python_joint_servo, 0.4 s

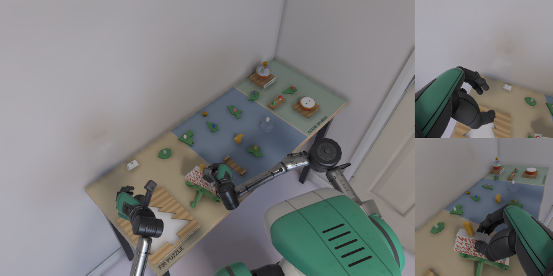R joints 119 4 -102 101 52 -95 167, 542 109 163, 57 40 -72, 60 -80 3, 11, tips 16 33 124, 24 59 125, 7 59 125, -10 43 56, -22 42 51. L joints -28 76 72 134 66 -77 100, 481 369 283, 58 -41 -70, -58 -81 0, 40, tips 15 -19 124, 24 -74 125, 7 -74 125, -10 -40 66, -21 -39 60. Torso joints 173. Base. Camera -100 363 1235, 58 -23 -78, -36 -93 0
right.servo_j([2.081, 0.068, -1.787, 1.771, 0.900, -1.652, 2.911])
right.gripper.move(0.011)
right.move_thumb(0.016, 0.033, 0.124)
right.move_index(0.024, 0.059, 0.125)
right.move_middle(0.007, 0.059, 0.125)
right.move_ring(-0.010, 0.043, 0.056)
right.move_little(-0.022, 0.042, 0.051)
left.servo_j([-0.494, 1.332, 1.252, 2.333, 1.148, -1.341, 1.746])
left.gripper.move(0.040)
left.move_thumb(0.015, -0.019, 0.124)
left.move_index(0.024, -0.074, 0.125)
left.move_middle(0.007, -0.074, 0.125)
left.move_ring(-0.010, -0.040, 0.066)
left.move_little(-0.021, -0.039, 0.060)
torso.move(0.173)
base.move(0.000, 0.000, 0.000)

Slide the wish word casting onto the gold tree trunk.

right.servo_j([2.034, 0.080, -1.756, 1.782, 0.846, -1.685, 2.899])
right.gripper.move(0.018)
right.move_thumb(0.016, 0.029, 0.124)
right.move_index(0.024, 0.063, 0.126)
right.move_middle(0.006, 0.063, 0.125)
right.move_little(-0.021, 0.042, 0.051)
left.servo_j([-0.496, 1.331, 1.250, 2.334, 1.146, -1.340, 1.747])
left.move_thumb(0.015, -0.019, 0.125)
left.move_index(0.024, -0.075, 0.125)
